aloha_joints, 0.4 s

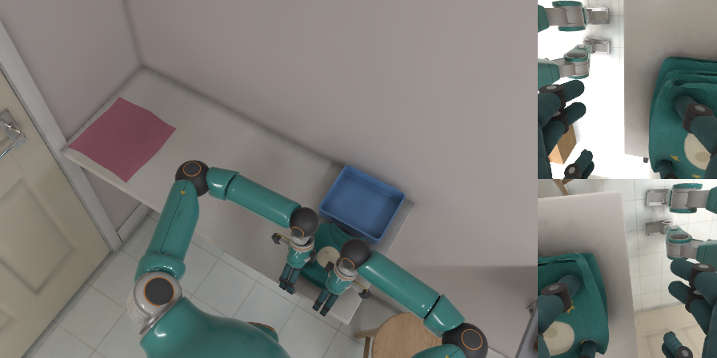R joints 99 51 -69 116 97 -87 -93, 382 -56 873, -16 8 -98, -99 1 16, 84, tips 0 -54 145, 12 47 147, -12 47 147. L joints 99 50 -69 114 97 -87 -94, 383 45 874, -17 -9 -98, 99 -1 -17, 84, tips 0 54 145, 12 -47 147, -12 -47 147. Torso joints 413. Base. Camera -110 -183 2280, 43 28 -86, 56 -83 1
[1.735, 0.865, -1.202, 1.996, 1.700, -1.513, -1.644, 0.67, 0.000, 0.054, 0.145, 0.012, -0.047, 0.147, -0.012, -0.047, 0.147, 1.725, 0.891, -1.198, 2.020, 1.692, -1.522, -1.625, 0.67, 0.000, -0.054, 0.145, 0.012, 0.047, 0.147, -0.012, 0.047, 0.147, 0.413, 0.000, 0.000, 0.000]

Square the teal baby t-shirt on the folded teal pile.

[1.786, 0.886, -1.188, 2.007, 1.730, -1.530, -1.635, 0.80, 0.000, 0.060, 0.145, 0.012, -0.054, 0.147, -0.012, -0.054, 0.146, 1.766, 0.906, -1.170, 2.022, 1.719, -1.554, -1.621, 0.81, 0.000, -0.061, 0.145, 0.012, 0.054, 0.147, -0.012, 0.054, 0.147, 0.414, 0.000, 0.000, 0.000]
